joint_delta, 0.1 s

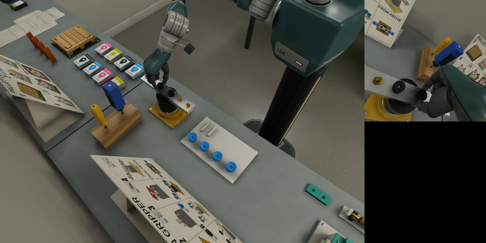R joints 118 72 -120 125 -117 60 -120, 494 -234 149, 0 1 -100, 100 3 0, 11, tips 14 27 125, 15 64 127, 6 43 74, -10 40 66, -21 39 59. Torso joints 640. Base. Camera 731 334 765, -28 -50 -82, -83 56 -6

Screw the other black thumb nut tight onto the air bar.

R446420554510446698816489t502514496i502487495m500500497r500500497l501500497 B500500500
